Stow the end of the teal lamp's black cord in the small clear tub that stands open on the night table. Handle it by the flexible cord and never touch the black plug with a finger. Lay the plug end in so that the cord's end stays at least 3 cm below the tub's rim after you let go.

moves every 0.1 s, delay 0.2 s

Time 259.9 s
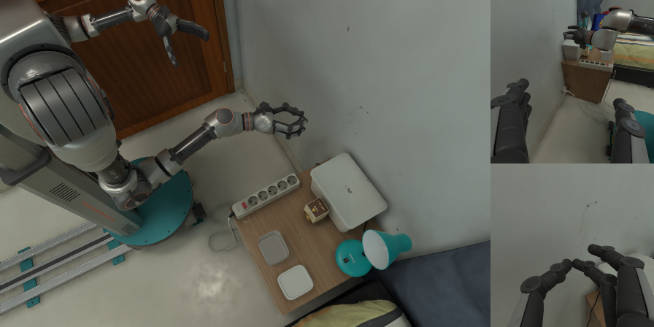C565 R534708388599504512512499401000t500491644i523533646m500507646r477533646e411695325 L442701457569542442432511428126t500576645i523426647m500426647r477426647e323685465

hold
hold
hold
hold
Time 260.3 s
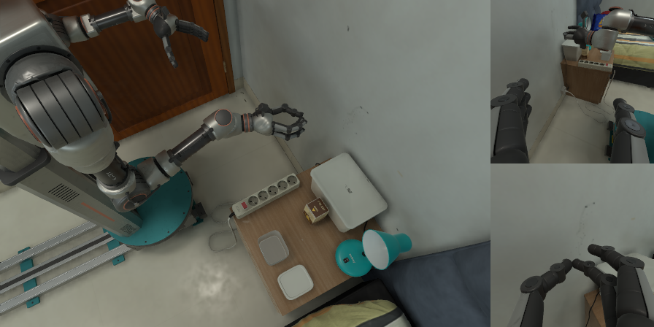C565 R533707387599504512512500401000t500491644i523533646m500507646r477533646e410695324 L442700456569542442432512428126t500576645i523426647m500426647r477426647e323685465

hold
R500502500 L500502500
R500505500e500505500 L500505500e500505500
R500508500e500510500 L500508500e500510500
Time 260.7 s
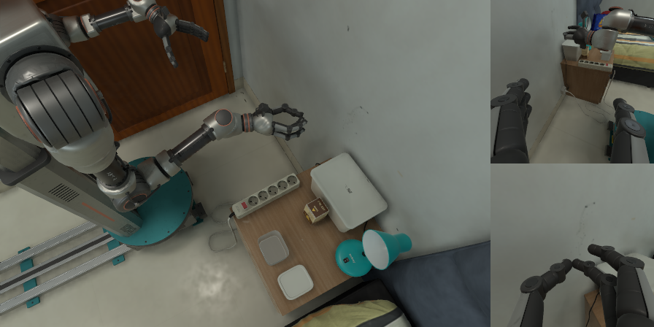C565 R533707387599503512512500401000t500491644i523533646m500507646r477533646e410695325 L442700456569542442432512428126t500576645i523426647m500426647r477426647e323685465

R500511500e500513500 L500511500e500513501
R500514500e500515500 L500514500e500514500
R500518500e500518500 L500518500e500518500
R500521500e500520500 L500521500e500520500
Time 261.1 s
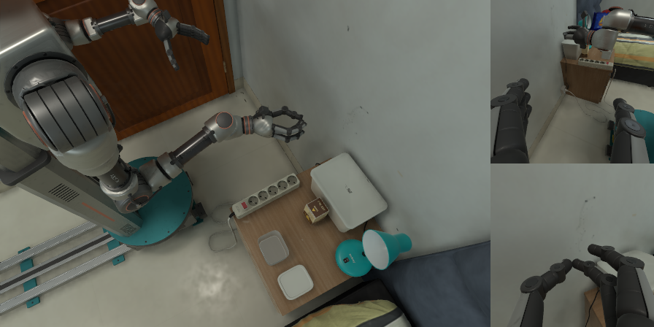C565 R533712387599503512512500401000t500491644i523533646m500507646r477533646e410698325 L442705456569542442432512428126t500576645i523426647m500426647r477426647e323689465

R500523500e500521501 L500523500e500521500
R500525500e500521501 L500525500e500521499
R500525500e500521501 L500525500e500521498
R500522501e500520501 L500522500e500521499
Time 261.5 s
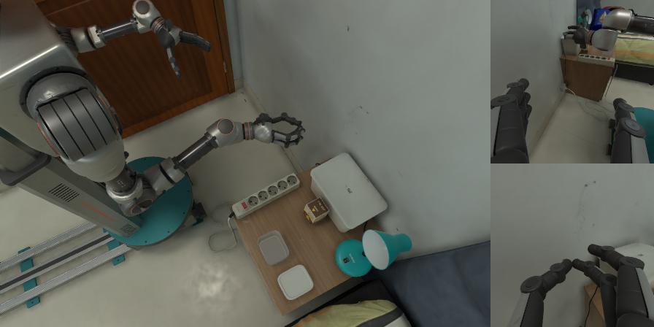C565 R533722387599504512512500401000t500491644i523533646m500507646r477533646e410707325 L442714456569542442432512428126t500576645i523426647m500426647r477426647e323698465

R500519500e500520500 L500519500e500520500
R500519500e500520500 L500519500e500520501
R500520500e500520500 L500520500e500520501
R500521500e500520500 L500521500e500520500
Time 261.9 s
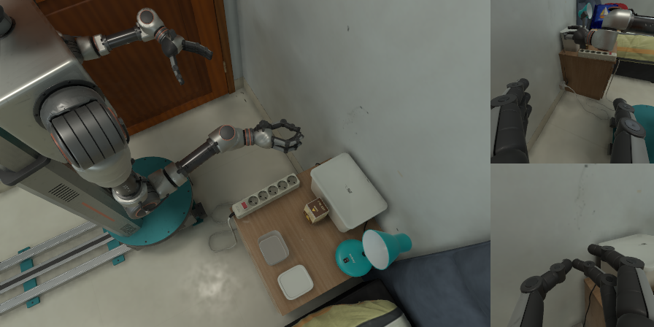C565 R533730387599503512512500401000t500491644i523533646m500507646r477533646e410716325 L442723456569542442432512428126t500576645i523426647m500426647r477426647e323707464

R500519500e500520500 L500519500e500520500
R500520500e500520500 L500520500e500520500
R500520500e500520500 L500520500e500520500
R500519500e500520499 L500519500e500520500
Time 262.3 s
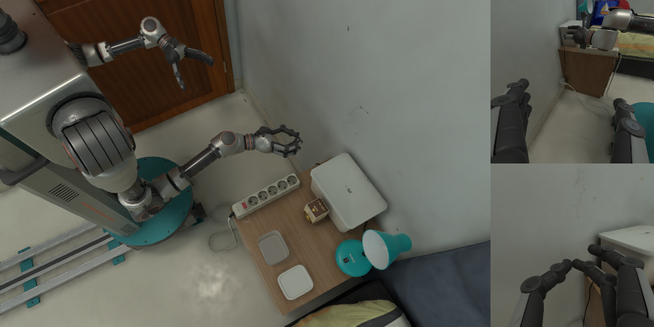C565 R533740387599503512512500401000t500491644i523533646m500507646r477533646e410725325 L442733456569542442432512428126t500576645i523426647m500426647r477426647e323716464

R500520500e500520500 L500520500e500520500
R500521500e500520500 L500520500e500520500
R500520500e500520500 L500520500e500520500
R500519500e500520500 L500520500e500520500
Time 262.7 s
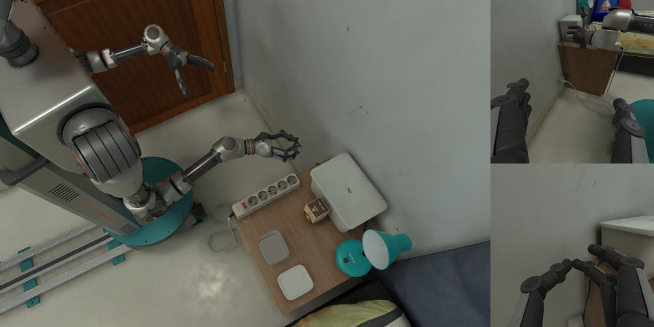C565 R533749387599504512512500401000t500491644i523533646m500507646r477533646e410733325 L442742456569542442432512428126t500576645i523426647m500426647r477426647e323724464

R500519500e500520500 L500519500e500520500
R500520500e500520500 L500519500e500520500
R500520500e500520500 L500519500e500520501
R500521500e500520500 L500521500e500520500
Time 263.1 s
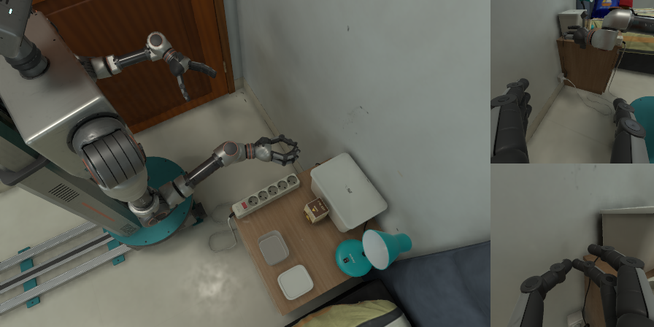C565 R533758387599503512512500401000t500491644i523533646m500507646r477533646e410742325 L442751456569542442432512428126t500576645i523426647m500426647r477426647e323733464

R500521500e500520500 L500521500e500520500
R500520500e500520500 L500520500e500520500
R500519500e500520500 L500519500e500520500
R500520500e500520500 L500520500e500520500
